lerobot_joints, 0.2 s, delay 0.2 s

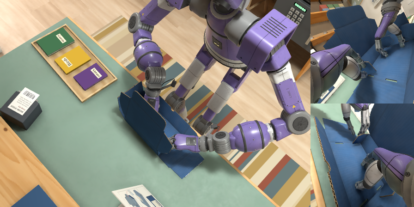R joints 41 30 -55 117 14 -65 26, 385 -12 752, 0 0 -100, 80 59 0, 54, tips 14 13 124, 20 84 125, 4 80 125, -13 81 122. L joints 24 53 -33 109 98 -14 -60, 430 135 787, 34 -39 -85, -57 63 -52, 11, tips 15 -33 125, 21 -59 125, 4 -60 125, -13 -60 122. Torso joints 430. Base. Camera 961 436 2167, -40 -30 -87, -70 71 7
{"right_j1.pos": 41.3, "right_j2.pos": 30.2, "right_j3.pos": -54.9, "right_j4.pos": 117.1, "right_j5.pos": 14.4, "right_j6.pos": -65.5, "right_j7.pos": 26.1, "right_grip.pos": 57, "right_thumb_x.pos": 13.6, "right_thumb_y.pos": 12.8, "right_thumb_z.pos": 124.5, "right_index_x.pos": 20.2, "right_index_y.pos": 83.7, "right_index_z.pos": 125.4, "right_middle_x.pos": 3.8, "right_middle_y.pos": 80.4, "right_middle_z.pos": 125.2, "right_ring_x.pos": -12.7, "right_ring_y.pos": 80.7, "right_ring_z.pos": 121.8, "left_j1.pos": 24.2, "left_j2.pos": 53.0, "left_j3.pos": -33.3, "left_j4.pos": 108.6, "left_j5.pos": 98.4, "left_j6.pos": -13.9, "left_j7.pos": -59.6, "left_grip.pos": 12, "left_thumb_x.pos": 14.9, "left_thumb_y.pos": -33.1, "left_thumb_z.pos": 124.6, "left_index_x.pos": 20.7, "left_index_y.pos": -59.0, "left_index_z.pos": 125.2, "left_middle_x.pos": 4.0, "left_middle_y.pos": -59.8, "left_middle_z.pos": 125.3, "left_ring_x.pos": -12.6, "left_ring_y.pos": -60.5, "left_ring_z.pos": 121.5, "t1.pos": 429.7, "forward.pos": 0.0, "left.pos": 0.0, "turn_left.pos": 0.0}

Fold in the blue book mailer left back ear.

{"right_j1.pos": 40.3, "right_j2.pos": 30.3, "right_j3.pos": -55.3, "right_j4.pos": 115.2, "right_j5.pos": 13.8, "right_j6.pos": -63.2, "right_j7.pos": 26.0, "right_grip.pos": 36, "right_thumb_x.pos": 15.6, "right_thumb_y.pos": 26.7, "right_thumb_z.pos": 122.4, "right_index_x.pos": 21.2, "right_index_y.pos": 73.7, "right_index_z.pos": 124.3, "right_middle_x.pos": 3.8, "right_middle_y.pos": 77.3, "right_middle_z.pos": 124.6, "right_ring_x.pos": -12.8, "right_ring_y.pos": 79.7, "right_ring_z.pos": 121.8, "left_j1.pos": 15.0, "left_j2.pos": 37.7, "left_j3.pos": -20.4, "left_j4.pos": 112.7, "left_j5.pos": 56.3, "left_j6.pos": -21.4, "left_j7.pos": -28.7, "left_grip.pos": 13, "left_thumb_x.pos": 14.9, "left_thumb_y.pos": -32.8, "left_thumb_z.pos": 124.2, "left_index_x.pos": 21.1, "left_index_y.pos": -60.6, "left_index_z.pos": 125.7, "left_middle_x.pos": 4.0, "left_middle_y.pos": -60.0, "left_middle_z.pos": 125.3, "left_ring_x.pos": -12.6, "left_ring_y.pos": -61.6, "left_ring_z.pos": 121.7, "t1.pos": 430.0, "forward.pos": -0.1, "left.pos": 0.0, "turn_left.pos": 0.0}
